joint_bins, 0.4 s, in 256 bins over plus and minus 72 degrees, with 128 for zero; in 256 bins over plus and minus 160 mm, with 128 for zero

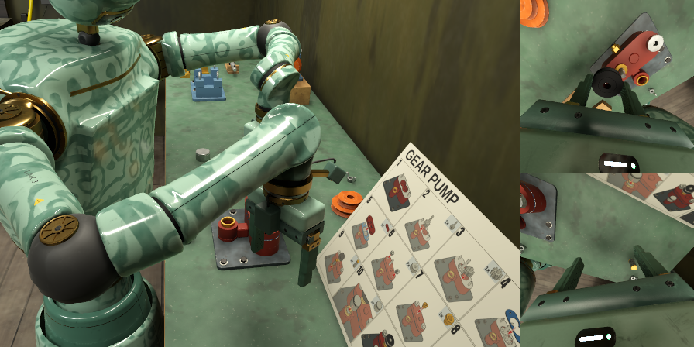R joints 98 44 -73 99 -138 132 129, 514 -227 152, 0 0 -100, 84 -55 0, 90. L joints 111 24 -92 108 135 -109 85, 435 58 134, -1 1 -100, -55 -83 0, 50. Torso joints 272. Base. Camera 587 -750 607, -18 85 -50, 97 23 4

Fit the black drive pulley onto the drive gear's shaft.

129 128 128 128 128 128 128 210 127 121 127 125 126 130 136 94 127 128 128 128
